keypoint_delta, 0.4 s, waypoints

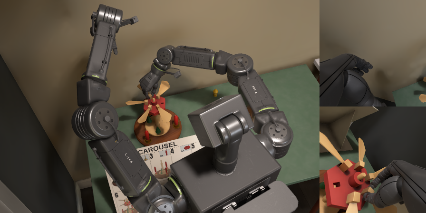R -116 1223 957, -7 100 2, -78 -4 -62, 1, tips 14 30 105, 13 49 106, 5 38 53, -9 36 47, -18 35 43. L -220 852 896, 0 100 0, 48 0 -88, 81, tips 13 10 103, 18 -89 104, 3 -90 105, -11 -90 102, -24 -88 86. Base. Camera 1439, -5 80 59, 100 6 0

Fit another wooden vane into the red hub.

R496501499501500503498499493t500499500i500501500m500500500r500500500l500500500 L499500500501500501501500501 B500500500
